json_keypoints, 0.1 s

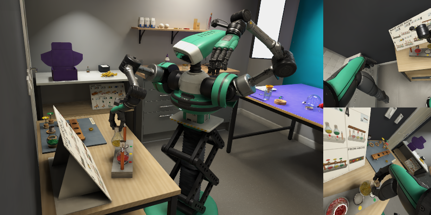R 537 -94 161, 0 -1 -100, 4 -100 1, 19, tips 15 30 124, 24 64 125, 6 64 125, -10 42 56, -22 41 51. L 370 304 485, 0 0 -100, -100 0 0, 96, tips 15 12 123, 21 -106 124, 4 -106 125, -13 -107 122, -28 -104 102. Base. Camera 1292 763 656, -74 -59 -32, -63 77 5
{"right": {"points": [537.8, -92.3, 281.0, 536.6, -74.2, 160.8, 538.3, -112.9, 161.2], "thumb": [15.1, 30.3, 123.9], "index": [24.2, 64.1, 125.2], "middle": [6.1, 63.9, 124.7], "ring": [-10.0, 42.4, 55.9], "little": [-21.8, 41.4, 50.7]}, "left": {"points": [370.3, 304.4, 605.1, 312.3, 304.2, 485.1, 428.3, 304.2, 485.1], "thumb": [15.0, 12.0, 123.1], "index": [21.1, -105.7, 124.2], "middle": [4.0, -106.2, 125.3], "ring": [-12.6, -106.9, 121.5], "little": [-28.2, -104.4, 102.2]}, "base": [0.0, 0.0, 0.000]}

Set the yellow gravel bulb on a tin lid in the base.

{"right": {"points": [532.0, -61.7, 277.5, 531.4, -50.5, 157.4, 532.3, -74.6, 157.6], "thumb": [16.0, 40.2, 121.1], "index": [23.1, 57.5, 123.4], "middle": [6.0, 60.0, 123.2], "ring": [-10.5, 41.9, 56.0], "little": [-21.4, 41.4, 50.7]}, "left": {"points": [369.9, 304.2, 605.4, 312.0, 304.0, 485.3, 428.0, 303.9, 485.4]}}
